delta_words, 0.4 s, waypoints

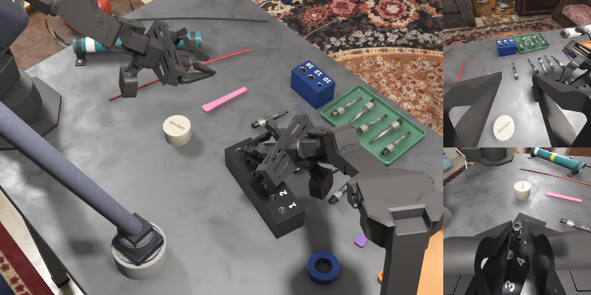R 20 1010 795, -69 58 43, 53 0 85, 13. L -61 909 918, 77 61 18, 28 -6 -96, 42. Camera 1109, -3 78 62, 100 3 0

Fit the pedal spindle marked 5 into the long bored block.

R right 1 down 2 tipnear 1 open 24 L right 1 up 1 tipaway 0 close 1
